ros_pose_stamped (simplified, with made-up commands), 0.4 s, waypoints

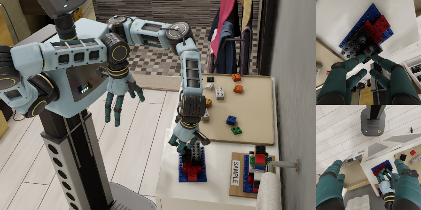R 338 -86 285, 0 0 -100, 0 100 0, 112, tips 19 -66 131, 19 66 131, -19 66 131, -19 -66 131. L 475 19 89, -25 6 -97, -22 -97 0, 14, tips 19 15 131, 19 -15 131, -19 -11 130, -19 10 129. Base. Camera 984 -759 1062, -47 61 -64, 83 55 -8
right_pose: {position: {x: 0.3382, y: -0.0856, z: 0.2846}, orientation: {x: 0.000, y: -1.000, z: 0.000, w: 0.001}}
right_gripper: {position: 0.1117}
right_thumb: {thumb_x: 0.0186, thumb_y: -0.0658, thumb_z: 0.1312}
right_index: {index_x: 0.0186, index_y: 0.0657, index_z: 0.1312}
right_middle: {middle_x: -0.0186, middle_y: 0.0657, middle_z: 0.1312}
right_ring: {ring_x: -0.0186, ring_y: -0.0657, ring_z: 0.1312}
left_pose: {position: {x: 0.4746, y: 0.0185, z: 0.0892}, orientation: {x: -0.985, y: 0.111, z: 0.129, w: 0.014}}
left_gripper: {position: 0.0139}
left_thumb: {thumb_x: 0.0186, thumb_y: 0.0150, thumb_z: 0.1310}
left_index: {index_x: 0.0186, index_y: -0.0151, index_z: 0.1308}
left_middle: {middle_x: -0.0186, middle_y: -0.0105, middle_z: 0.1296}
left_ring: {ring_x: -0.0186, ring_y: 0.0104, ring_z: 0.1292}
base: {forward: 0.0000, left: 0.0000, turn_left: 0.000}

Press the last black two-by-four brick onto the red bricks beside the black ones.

right_pose: {position: {x: 0.3383, y: -0.0857, z: 0.2846}, orientation: {x: 0.000, y: -1.000, z: 0.000, w: 0.001}}
left_pose: {position: {x: 0.4750, y: 0.0213, z: 0.0751}, orientation: {x: -0.985, y: 0.111, z: 0.129, w: 0.014}}
left_gripper: {position: 0.0000}
left_thumb: {thumb_x: 0.0186, thumb_y: 0.0110, thumb_z: 0.1290}
left_index: {index_x: 0.0186, index_y: -0.0086, index_z: 0.1288}
left_middle: {middle_x: -0.0186, middle_y: -0.0093, middle_z: 0.1290}
left_ring: {ring_x: -0.0186, ring_y: 0.0092, ring_z: 0.1292}
